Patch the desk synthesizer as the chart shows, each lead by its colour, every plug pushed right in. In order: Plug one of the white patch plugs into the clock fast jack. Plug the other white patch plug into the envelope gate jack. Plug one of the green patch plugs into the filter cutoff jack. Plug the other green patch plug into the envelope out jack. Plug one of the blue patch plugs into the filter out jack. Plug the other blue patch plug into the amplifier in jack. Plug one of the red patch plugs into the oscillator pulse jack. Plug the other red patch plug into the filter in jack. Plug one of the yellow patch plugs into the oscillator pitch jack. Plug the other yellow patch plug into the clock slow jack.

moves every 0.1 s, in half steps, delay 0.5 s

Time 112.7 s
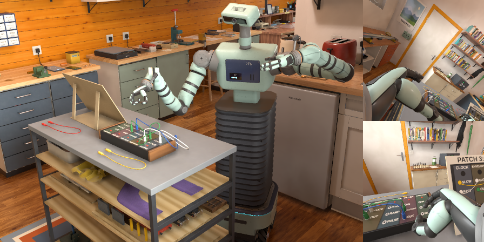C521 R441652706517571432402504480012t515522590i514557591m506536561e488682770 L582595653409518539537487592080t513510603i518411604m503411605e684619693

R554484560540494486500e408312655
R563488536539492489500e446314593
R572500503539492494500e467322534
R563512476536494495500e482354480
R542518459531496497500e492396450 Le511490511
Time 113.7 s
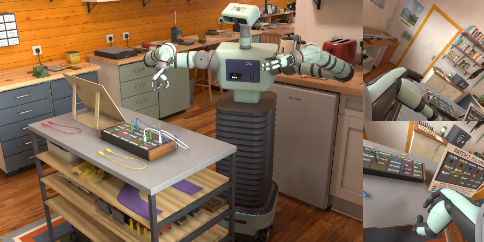C521 R469644730533594488406531485012t514522590i514557591m506537562e448620805 L583595653409518539537487592080t513510603i518411604m503411605e684619693

R521534416531496519500e542456388
R521536416529496520500e557456389
R521544414528496522500e572466389
R521550409527496524500e589476389
R519562413525496525500e599496397
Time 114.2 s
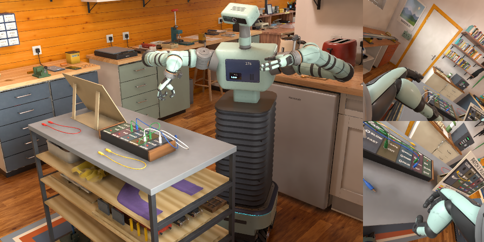C521 R476651714527595517405529492012t514522590i514557591m506537562e449611774 L582595654409518539537487592080t513510603i518411604m503411605e684619693

R516574420521496523500e602520411
R511576444514496519500e583526438
R505572472507496514500e553522465
R498558488503496508500e523514485
R496540494
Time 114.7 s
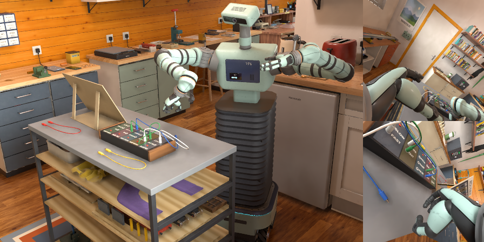C521 R482662691508588546401511495012t514522590i514557591m506537562e468604740 L582595654409518539537487592080t513510603i518411604m503411605e684619693

R497522497
hold
hold
hold
hold
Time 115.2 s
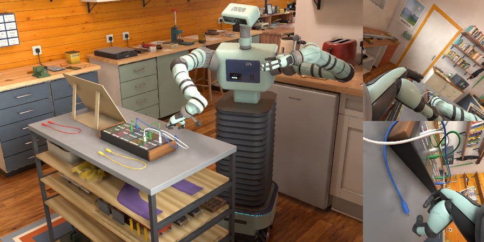C521 R484679683495582556400499493012t514522590i514557591m506537562e489613723 L582595654409518539537487592080t513510603i518411604m503411605e684619693

R494522493500498500500
R492536493
R491542494499496502500
R493540495
R496530494500498500500
R498520495
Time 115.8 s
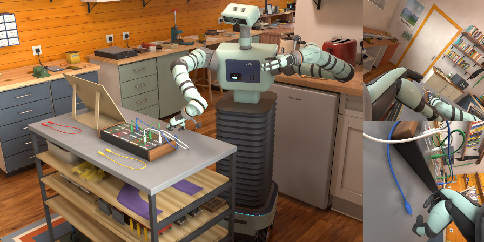C521 R484680683495583556400499493012t514522590i514557591m506537562e489614723 L582595654409518539537487592080t513510603i518411604m503411605e684619693

hold
R497508497
hold
hold
hold
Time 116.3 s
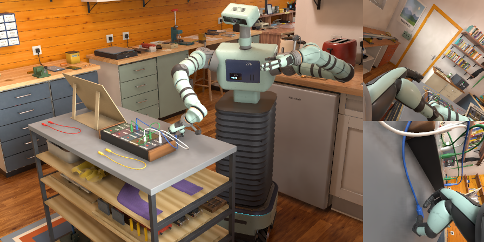C521 R483689682493583556400498490012t514522590i514557591m506537562e490621723 L582595654409518539537487592080t513510603i518411604m503411605e684619693

R497504497t501504501i501495501
R497502497
R498502495i501495500
Rt500502500i500494500
Rt500502500i500495500
Ri500495500
R497504497t500498499i500499499
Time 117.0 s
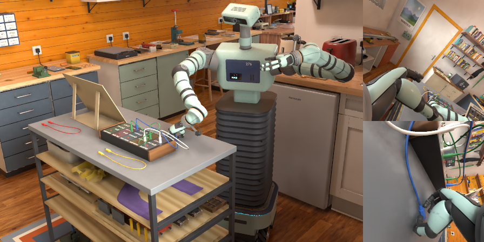C521 R483690682493583555401498490011t514523590i514556592m506537562e490621723 L582595654409518539537487592080t513510603i518411604m503411605e684619693

R497502497t500504497i501494496m500500499
R497498497t501510494i502490493m500500497
R496488494t502514493i503487492
R496468494497500501500t501512494i502489493m500500497
R497444497494502500500t501508496i502492496m500500497
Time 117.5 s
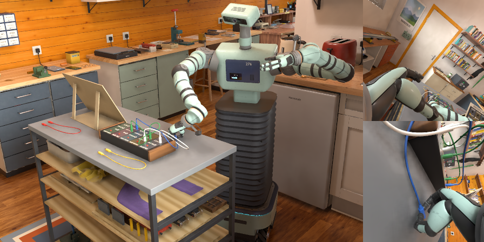C521 R483689682493583556401498490003t515527591i515549592m506537562e490621722 L582595654409518539537487592080t513510603i518411604m503411605e684619693

R492422499484502498500t501507497i501493497
R485408500471502497500t501508497i500491496m500500497e442408544
R471410502465502495500t501510496i500490494
R458420503464502494500t502511495i502488493m500500498
R447434505463502496500t502513493i502487491m500500498
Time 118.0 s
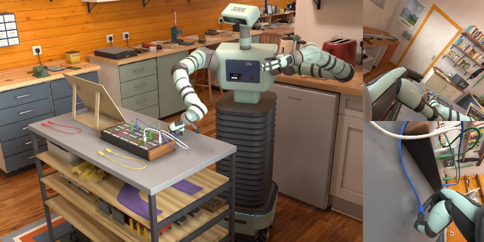C521 R483685682492583555401497490003t515527590i516547591m506537559e489618723 L582595653409518539537487592080t513510603i518411604m503411605e684619693

R440446504465504497500t502515492i503486490
R436454505465504497500i503487491m500501498
R434462504463502496500
R433470506463502496500t501510495i502490494
R431474507465502497500t501509496i502492495
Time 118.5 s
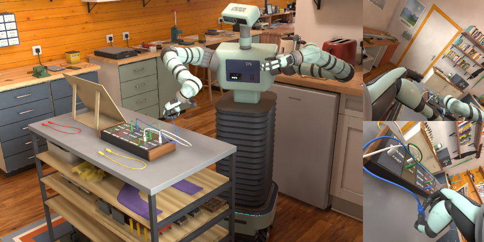C521 R478662682495595531400498492002t515527590i516547592m506537555e475599734 L582595654409518539537487592080t513510603i518411604m503411605e684619693

R431478507464502499500t500506497i501494496
R429482504462502498500
R429488506462502498500t501506497
R426492507462502498500t501508497i501492496
R424498507462502498500t501509496i501491495
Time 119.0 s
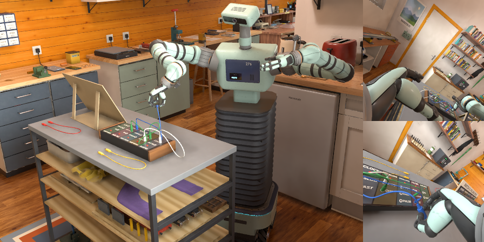C521 R461649683499600496400499495002t515528590i516547592m506538553e461594754 L582595654409518539537487592080t513510603i518411604m503411605e684619693

R424504507462504498500t501511495i502490494
R422510506462504498500t502512494i503489493
R420518507461502500500t502514493i503487492
R421532505461502500500t502514492i503487491
R425544500463504500500t502516492i503485491
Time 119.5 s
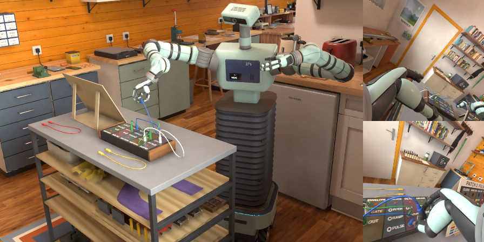C521 R442644685500592462400499498002t515527590i516547592m506538553e452597773 L582595654409518539537487592080t513510603i518411604m503411605e684619693

R444560495466504499500
R467572491470502499500
R481578488474500500500e493568517
R490574487478502500500e494602526
R490566492484504498500e499596523
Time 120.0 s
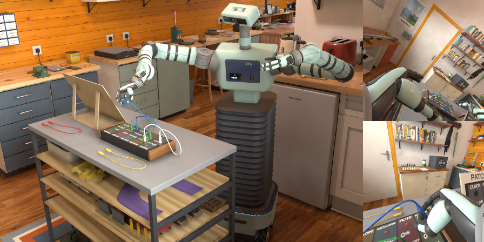C521 R422646686499573432400499500002t515528590i515547592m506538553e449602785 L582595654409518539537487592080t513510603i518411604m503411605e684619693

R491548494e503560520
R495530496
Rt502512494i502488492
Rt502507497i501492495
Ri501493496
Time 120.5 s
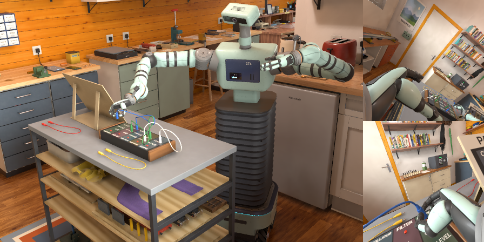C521 R414662683499553415400499501001t515528590i516546592m506538553e447619787 L582595654409518539537487592080t513510603i518411604m503411605e684619693

hold
hold
R499508491488498504500e504532523
R498512488478498506500e510568528
R494514493480500507500t501508496i501492495e514566525
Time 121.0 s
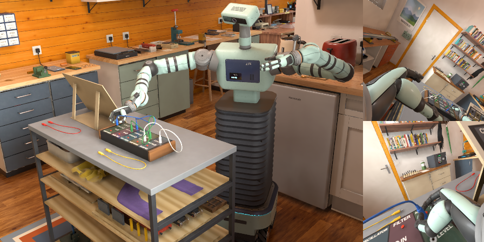C521 R413669683498550414400500503002t515528590i516546592m506538553e448629787 L582595654409518539537487592080t513510603i518411604m503411605e684619693

R493512495484502507500t501510495i502490494e513548522
Rt501512494i502489493e508526518
Rt502513494i503488492
Rt502509496i502491495
Rt502507497i501492495
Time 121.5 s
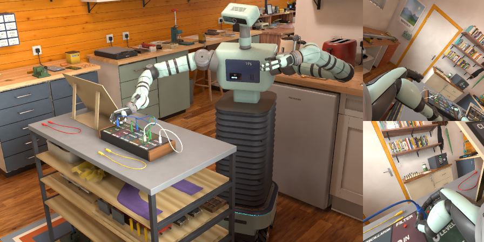C521 R414669682498543410400498502002t515528591i516546592m506538553e449636788 L582595654409518539537487592080t513510603i518411604m503411605e684619693

hold
hold
hold
R498508499
R499512502e501508520
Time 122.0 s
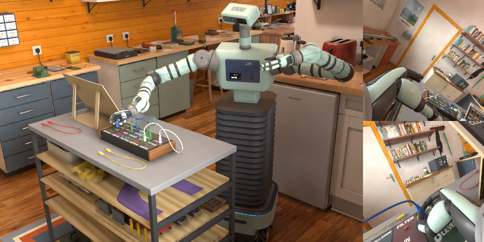C521 R413670681496537407400495503002t515528590i517546592m506538553e451644789 L582595654409518539537487592080t513510603i518411604m503411605e684619693

R500514500e503514519
R497512497e504512517
R496512499e504510517
R496512499502500501500e502508516
R494510500509500504500t501509496i501491494e499500514
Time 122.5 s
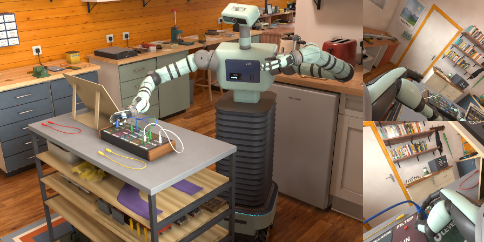C521 R413671681496537407400495503002t515527591i517546592m506538553e451644789 L582595654409518539537487592080t513510603i518411604m503411605e684619693

R491510501519502507500t501511495i501490493e497492512
R491508501524502510500t501512494i501488492e496490511
R493508502524502510500t501514493i502487491e496492511
R496508500515500506500t501516492i503486491e497494514
R496506500506500502500i503486490
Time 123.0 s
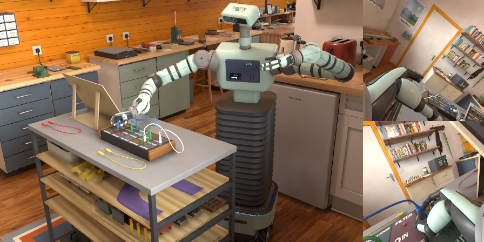C521 R414672682496538407400494502002t516527590i517546592m506538553e453648790 L583595654409518539537487592080t513510603i518411604m503411605e684619693

R496508500
Rt499516491
hold
hold
Rt499519488i504482487
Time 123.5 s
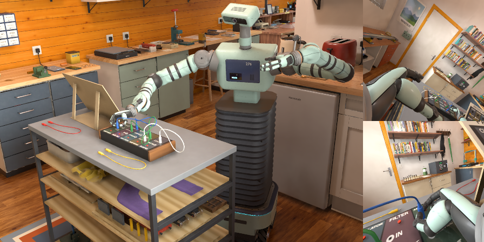C521 R413673682491552415401487502002t518527591i516546592m506538553e453647789 L582595653409518539537487592080t513510603i518411604m503411605e684619693

Rt499520487i504482486e502506518
R496510499
R496512500e502510516
R496514500
R496514500
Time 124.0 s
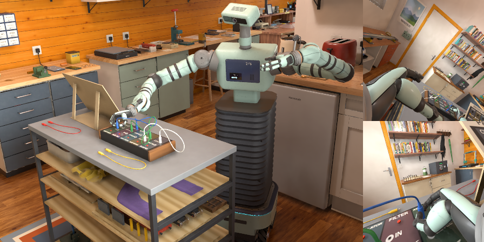C521 R413673683491553416401486502002t518528591i516546592m506538553e453647789 L582595654409518539537487592080t513510603i518411604m503411605e684619693

R496518500
R496520500
R496520500
R496522500
R497524501
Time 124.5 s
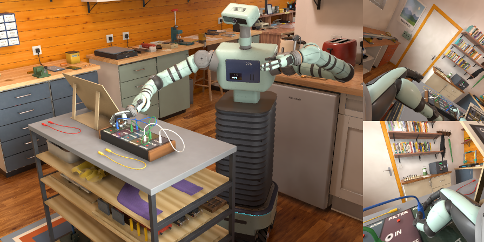C521 R413674683491553415401486502002t518528591i516546592m506538553e454650789 L583595654409518539537487592080t513510603i518411604m503411605e684619693

R498524499
R496522499
R496520499
R496524499
R496526499
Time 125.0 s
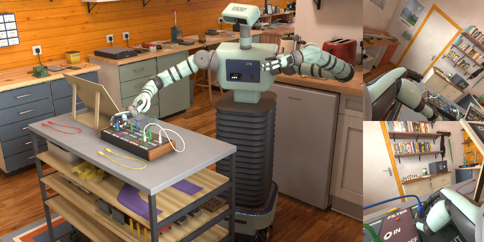C521 R413675683491552415401486502002t520528591i516546592m506538553e454651789 L583595654409517539537487592080t513510603i518411604m503411605e684619693

R496526499
hold
hold
R496514499t499515492i503485490
R496504499500500500500t499505498i501494497
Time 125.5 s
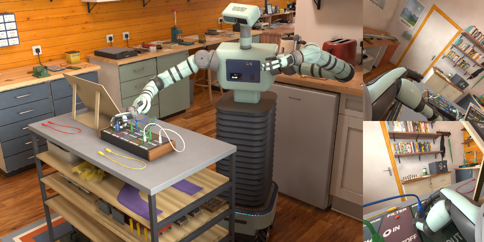C521 R413676683491552415401486502001t520528590i516547592m506538553e455652789 L583595654409517539537487592080t513510603i518411604m503411605e684619693

R496502499t500499500i500501500
R497500501t500499500
R502494516t500498500i500502500
R505486536501498498500t500498500i500502500e496492559
R510466556505498498500t498495500i499507500m500499502e489468577
R515448566511494500500t496495500i499508500m500499506e479428586
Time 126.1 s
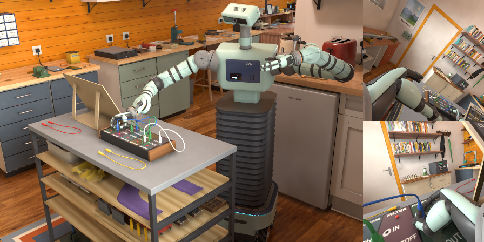C521 R413676683491552415401485502002t521528590i516546592m506538553e455652789 L582595653409518539537487592080t513510603i518411604m503411605e684619692

R519444559518486503500t495497500m500498506e476394581
R518446548523480507500m500499506e481374565
R514450540522476511500t497500500m499500504
R515456534521474513500i499500499
R513462527518474516500m500501502
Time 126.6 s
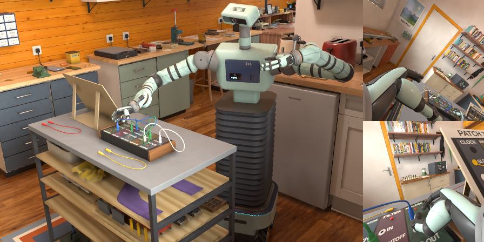C521 R415670693492555417401486501009t520524590i515552592m506537554e453649798 L582595654409518539537487592080t513510603i518411604m503411605e684619693

R517472522513474516500e517404533
R522476520513474516500e521424534
R521472523514474519500e521472551
R521472530515476523500e520514568
R516472536512476524500
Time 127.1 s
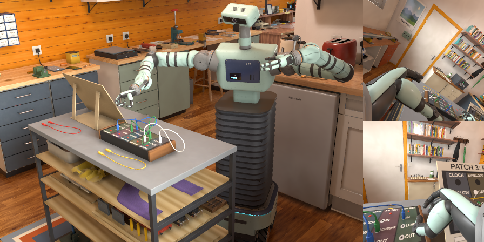C521 R421656707501569427405478478012t515522590i514556592m505536561e450620813 L582595654409518539537487592080t513510603i518411604m503411605e684619693

R518470535512476524500
R521470534511478526500
R522472537511478526500e528518565
R522470537509478525500e530526566
R524470537509478525500e533528565
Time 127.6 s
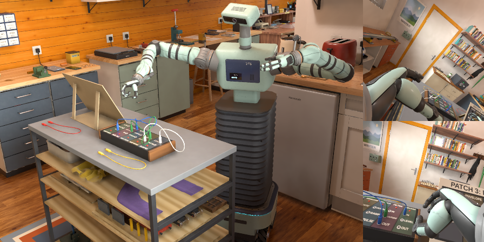C521 R427647716503578437418466454012t514522590i514556591m506537562e454605822 L582595654409517539537487592080t513510603i518411604m503411605e684619693

R525472540511478526500e534530561
R529468542510478528500e538532562
R531464547510480528500e540536557
R530468544510482523500e539542554
R525474536509486516500e532544543
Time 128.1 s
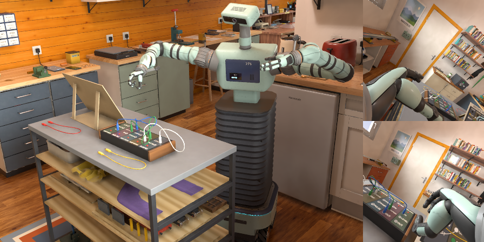C521 R434637727495584446440454434012t514522590i514556591m506537562e459608835 L582595654409518539537487592080t513510603i518411604m503411605e684619693

R515486523507492509500e524534527
R503498508503496503500e518520520
hold
hold
R499504497
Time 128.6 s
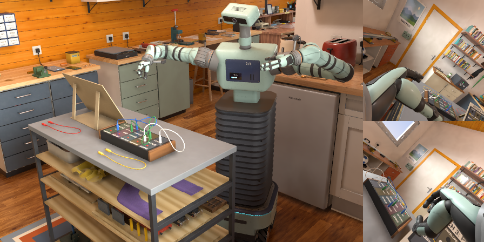C521 R442628740483586452465449421012t514522590i514556591m506537562e466616847 L582595654409518539537487592080t513510603i518411604m503411605e684619693

B500502499
B501506496
B501511491
B502517486
B503522481
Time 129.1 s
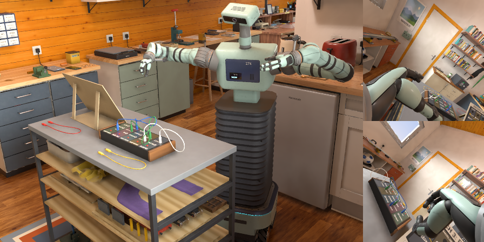C521 R444626742482587453469450419012t514522590i514556591m506537562e468619849 L582595654409518539537487592080t513510603i518411604m503411605e684619693

B503528477
B504533473
B505538469
B506543465
B506548461
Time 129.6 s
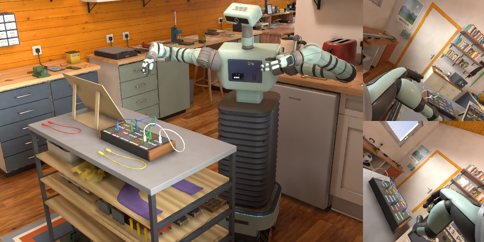C521 R447626744481587454466450420012t514522590i514556591m506537562e474619850 L582594651411518542540487591080t513510603i518411604m503411605e685619688

B507552458
B508555455
B508559452
B508562449
B509565447
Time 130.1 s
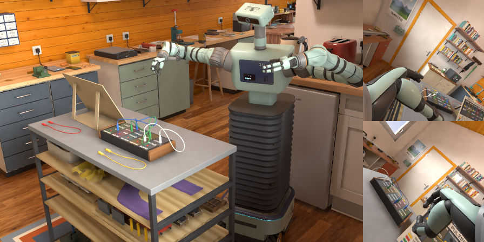C521 R460626751476587456457450425012t514522590i514556591m506537562e497619852 L584594642416518552550487586080t513510603i518411604m503411605e690619668

B510567446
B510569444
B511571442
B512572441
B511572441
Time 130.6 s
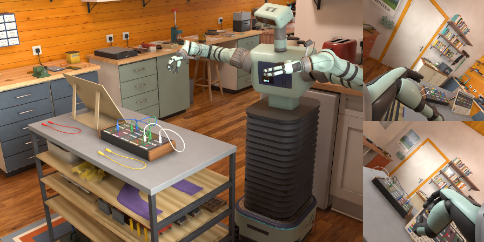C521 R483626757468587462444450434012t514522590i514556591m506537562e536619850 L584595628427518566565487575080t513510603i518411604m503411605e693619635

B511572441
B512572441
B511571441
B511570442
B511568444
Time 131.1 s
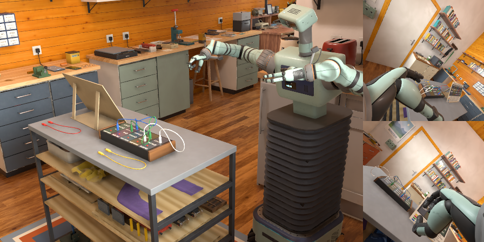C521 R511626756460587470431450447012t514522590i514556591m506537562e583619838 L582596608443517581580486559080t513510603i518411604m503411605e689619594

B510566446
B509564448
B509561450
B509558452
B508554455
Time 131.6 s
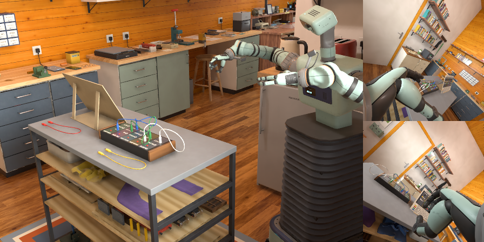C521 R539626753454587479421450464012t514522590i514556591m506537562e628620816 L575595593463517591591487540080t513510603i518411604m503411605e676618554

B507550459
B506546463
B505541466
B505536470
B504532474
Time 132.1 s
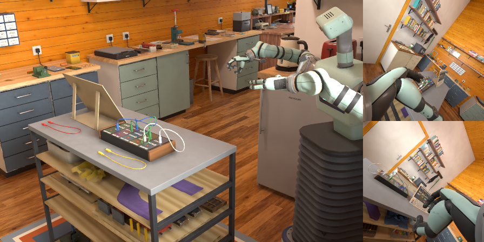C521 R561626745451587489416450480012t514522590i514556591m506537562e662620788 L566595581481518597597487521080t513510603i518411604m503411605e657618522

B503527478
B502521483
B501516488
B501510492
hold
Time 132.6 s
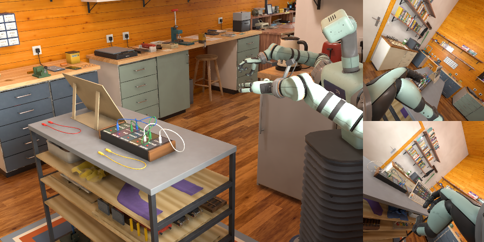C521 R574627738451587495414450492012t514522590i514556591m506537562e683620765 L556595574494518598599486509080t513510603i518411604m503411605e642618501

hold
B500501499
B500502498
B500503498
B501504497
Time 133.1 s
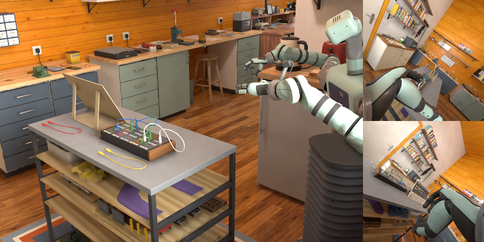C521 R580627733450587498413450496012t514522590i514556591m506537562e691620753 L554595571499517598599487503080t513510603i518411604m503411605e634618493

B501505496
B501506495
B500506495
B500507494
B501508494
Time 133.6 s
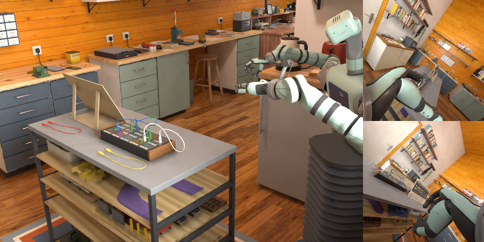C521 R580627733450587498413450496012t514522590i514556591m506537562e691620752 L554595571499518598599487503080t513510603i518411604m503411605e633618492

R503496499 B501508493
B501509493
B501510492
B501510492
B501510492
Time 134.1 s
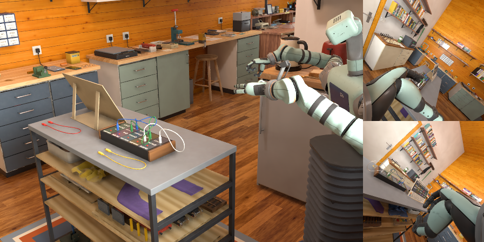C521 R583627732450587499413450498012t514522590i514556591m506537562e693620749 L553595570502518598599487501080t513510603i518411604m503411605e631618490

B501510492
B501510491
B502511491
B502511491
B501510492
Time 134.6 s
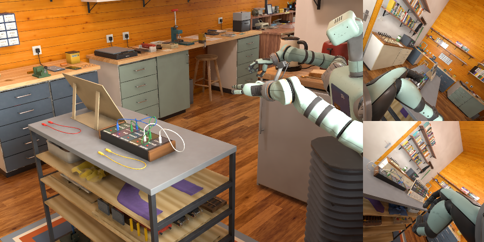C521 R585627729450587500413450501012t514522590i514556591m506537562e697620744 L551595569504518598599487498080t513510603i518411604m503411605e627618486

B501510492
B501510492
B501510492
B501510492
B501509492
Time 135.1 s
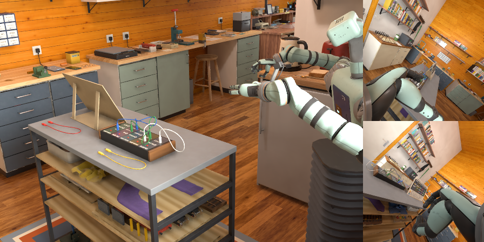C521 R588627727450587502413450504012t514522590i514556591m506537562e700620737 L548595567508518598599487495080t513510603i518411604m503411605e621618483

B501508493
B501508494
B501507494
B500506495
B500506496
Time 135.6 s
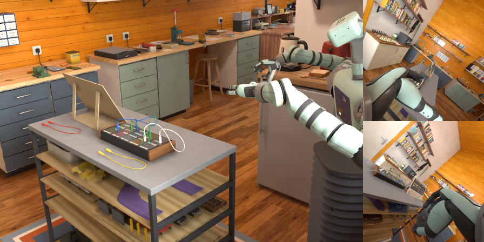C521 R591627724450587503414450506012t514522590i514556591m506537562e703620731 L547595566511518598599487492080t513510603i518411604m503411605e617618479

B501505496
B501504497
B500503498
B500502498
hold
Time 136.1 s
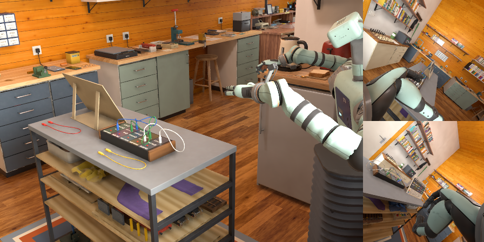C521 R593627722450587504414450508012t514522590i514556591m506537562e705620727 L545595565513518598599487490080t513510603i518411604m503411605e613618476

hold
hold
hold
hold
hold
